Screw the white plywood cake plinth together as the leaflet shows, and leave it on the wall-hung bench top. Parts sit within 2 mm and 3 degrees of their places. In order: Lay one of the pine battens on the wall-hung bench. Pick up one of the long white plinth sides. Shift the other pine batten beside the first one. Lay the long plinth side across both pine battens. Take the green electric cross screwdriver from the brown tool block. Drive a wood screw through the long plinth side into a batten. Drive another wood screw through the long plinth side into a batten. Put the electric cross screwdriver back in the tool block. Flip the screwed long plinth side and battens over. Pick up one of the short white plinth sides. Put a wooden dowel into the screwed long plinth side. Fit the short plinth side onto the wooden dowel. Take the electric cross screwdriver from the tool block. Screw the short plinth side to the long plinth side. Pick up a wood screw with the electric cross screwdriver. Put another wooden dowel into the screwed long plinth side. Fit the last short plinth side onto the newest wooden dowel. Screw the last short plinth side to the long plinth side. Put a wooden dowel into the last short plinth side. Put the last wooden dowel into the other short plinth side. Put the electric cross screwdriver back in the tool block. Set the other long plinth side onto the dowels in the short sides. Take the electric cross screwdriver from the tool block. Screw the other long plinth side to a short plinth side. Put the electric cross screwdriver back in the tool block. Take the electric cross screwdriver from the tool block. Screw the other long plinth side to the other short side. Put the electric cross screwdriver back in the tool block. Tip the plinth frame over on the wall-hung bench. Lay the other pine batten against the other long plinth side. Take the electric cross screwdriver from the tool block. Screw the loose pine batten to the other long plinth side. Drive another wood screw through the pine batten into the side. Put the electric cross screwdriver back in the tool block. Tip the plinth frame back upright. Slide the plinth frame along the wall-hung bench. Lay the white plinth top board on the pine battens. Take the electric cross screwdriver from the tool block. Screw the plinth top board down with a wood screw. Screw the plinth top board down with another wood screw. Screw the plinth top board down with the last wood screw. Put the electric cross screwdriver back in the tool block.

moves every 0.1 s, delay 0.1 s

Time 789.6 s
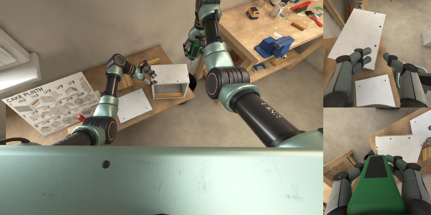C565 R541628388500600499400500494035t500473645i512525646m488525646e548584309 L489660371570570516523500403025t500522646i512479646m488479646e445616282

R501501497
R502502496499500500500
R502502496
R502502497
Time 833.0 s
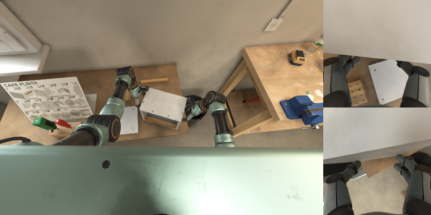C565 R536692329454588505537514592078t500454646i512551647m488547647e562627247 L471690349528594483482488402079t500548646i512451646m488452647e448615283

R482484505517497501500t500510499i500489500m500491500 L516489482513496491500i500505501
R483485506516497501500t500506500i500490500m500496500 L517491483513497491500
R484487507516497501500t500503500m500501500 L518493484513497491500
R485489506517497501500t500501500i500490500m500504500 L518494485513497491500t500507500i500506501
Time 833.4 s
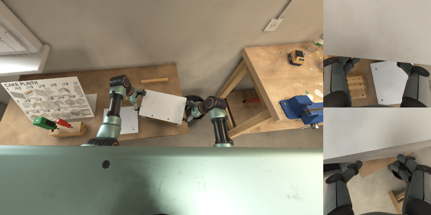C565 R536688330458588521531492595073t500457645i512553646m488540647e560628239 L470686346533594506488510401079t500547646i512450647m488452647e448624265

R484489505517497502500t500499500i500492500m500504500 L517494484513497492500i500506500
R484490504517497502500i500493501m500504500 L517495484513497492500t500507499i500506500
R484491504517497502500t500499501 L517496485513498492500t500507499
R484493505517497502500t500499501i500495501m500503500 L516497485514498492500
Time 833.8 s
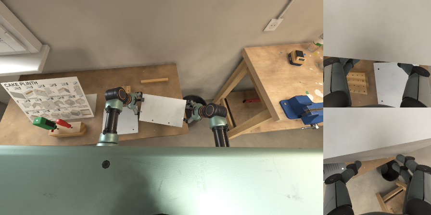C565 R536686331460583538525470592076t500455645i512551646m488544647e559627230 L469685342537589528495532405080t500549646i512452646m488452647e447627248

R485494505517497502500i500496501 L516498486513497493500
R485495505517497503500t500499500 L516500486513497493500
R486496504517497503500 L516501486514497493500i500504501
R486497504517497503500 L515502486514497494500t500504500
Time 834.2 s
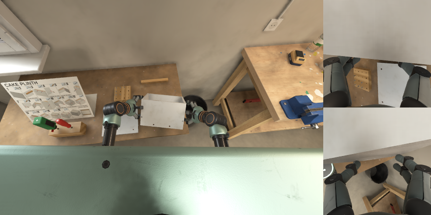C565 R536685332460574554518449584078t500452645i512548646m488546647e559626223 L469684339538579549502552414081t500550645i512453646m488452647e447627233

R486499503517496503500m500501500 L514503487514497495500
R486500503516496504500 L514505488513497495500i500503501
R487502503516497504500 L514507488513497495500t500503500
R487503503516497503500 L514507488514497495500i500502502
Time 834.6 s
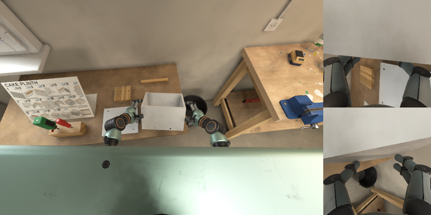C565 R536686332457561567513431571079t500451645i512547646m488547647e561625218 L468686335536565567508570429081t500551645i512454646m488452647e447625221

R487504503516497503500 L513508489514497496500
R487506502516496504500i500501500 L513510489514497497500t500502500i500501501
R487507502516496504500t500502501 L513514488512498499500t500501501i500500501
R487507501516496504500i500501500 L515521484509500501500
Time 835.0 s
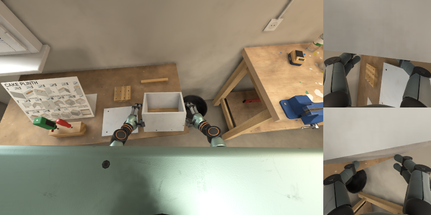C565 R537690333454546576509417555080t500450645i512546646m488547647e562625218 L469689331532548582512584446081t500552645i512455647m488452647e449623214

R487506502517495504500 L523526480507505501500t500500501i500499501
R487506503517495505500 L530523480510509500500t500501500
R486506504517494505500 L530514486517510501500t500497500i500507501m500503500
R484505505518494505500 L520505496523504505500t500489499i500517501m500510500
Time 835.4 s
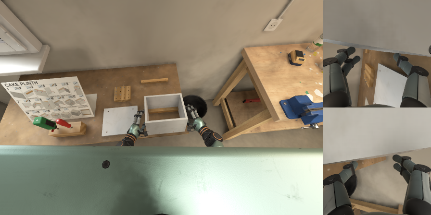C565 R539696334451529582507407537082t500446645i512543645m488547647e564626224 L472698324533537587512590457082t500547646i512443646m488452647e449623214

R498497498497501500500 L498496502496499501500t500480497i500525500m500517499
Lt500477496i500528499m500517498
Lt500482497i500526499
Lm500506499
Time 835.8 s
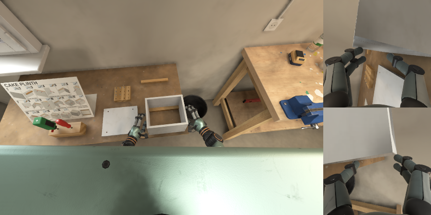C565 R540696334451529582506407536079t500451646i512546646m488547647e565627226 L472698323533536587515590458044t500528643i512465646m488468646e449623215

L501501500t500498500i500505500m500502500
Rt500499500i500501500m500501500 L501501501t500517503i500491502m500489502
Lt500526503i500480501m500480501
R500499500t500498500 L500500500i500477501m500482501
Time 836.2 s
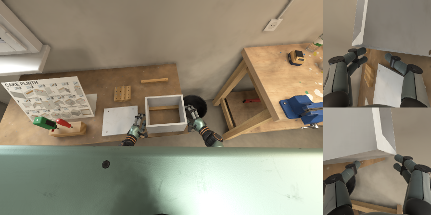C565 R539696334451529582506407537078t500452646i512547646m488547647e565627226 L472698324533537587513590457047t500531644i512467646m488467646e449623215

R503499500 L498499500i500479499
R506499500 L494499499i500488499
R508499500 L491499499i500501500
R509499501 L490499498i500507501
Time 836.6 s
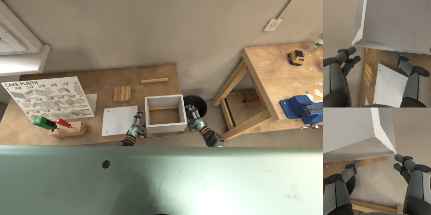C565 R541696334451529582507407537080t500450646i512547646m488547647e566627226 L470698324533537587512590457083t500549645i512444646m488453647e447623214

R510499501t500501500 L489499498
R510499501 L490499499i500505500
R508499500 L492499499
R506499500 L494499499
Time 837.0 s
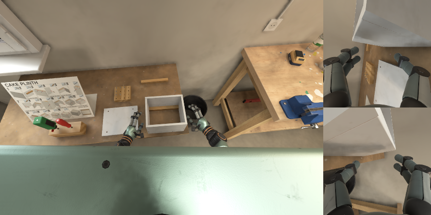C565 R545696335451529582507407537079t500451646i512547646m488547647e569626227 L466698324533537587512590457080t500549645i512451647m488452647e445623214

hold
hold
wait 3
R500500500
L500500500
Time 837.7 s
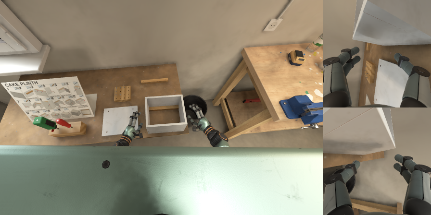C565 R546696335451529582507407537079t500451646i512547646m488547647e570626227 L465698323533537587512590457079t500549645i512452647m488452647e444623214

hold
L499499500
L499499500
Lt500499500i500503500m500502500
R501498499 L494496499499502498500t500491500i500511500m500511500
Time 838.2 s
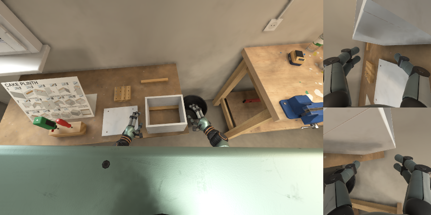C565 R546696335451529582507407537079t500451646i512547646m488547647e570626228 L465698324533537587512590457079t500549645i512452647m488453647e444623214

R504497499501500500500 L486492499498504496500t500489500i500512500m500512500
R507496499503500501500 L476488498496505495500t500490500i500512500m500512500
R509495499504500502500 L469484498493507494500t500490500i500505500m500505500
R511493499505500502500 L465481498490508493500t500496500i500505500m500505500
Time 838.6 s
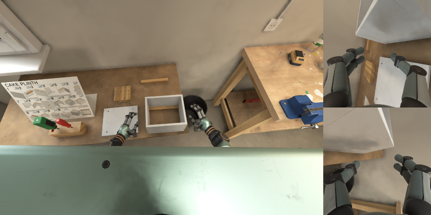C565 R548695335451526583508406534079t500451646i512547646m488547647e571626228 L458695323540539583514587453057t500538646i512464647m488464647e437623213

R512493498505500501500 L464480499487508494500t500495500i500504500m500504500
R513494498505500501500 L464480499485506496500t500494499i500506499m500506499
R512494498505500502500 L466480499483504498500t500499500i500501500m500501500
R510494499504500502500 L468481499482502500500t500499500i500501500m500501500
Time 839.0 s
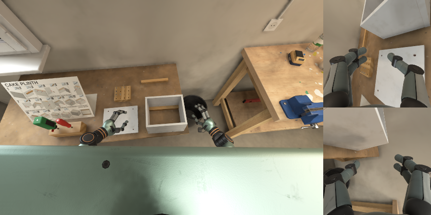C565 R554692334450519584510404527079t500451646i512547646m488547647e575626228 L443687322551551569514575435045t500532645i512469646m488469646e416619213

R509495499503500501500 L469481499482501502500
R506496499503500501500 L470482499483499503500
R504497499 L471483499484496505500
L471482499484494507500
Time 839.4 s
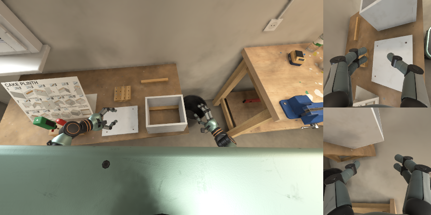C565 R557690334450514585512403523079t500451646i512547646m488547647e577625229 L428679322548571552511554416045t500532645i512469646m488469647e393608218

L472483498485493508500
L473483498487492508500
L474483498489490509500
L474483498491489511500
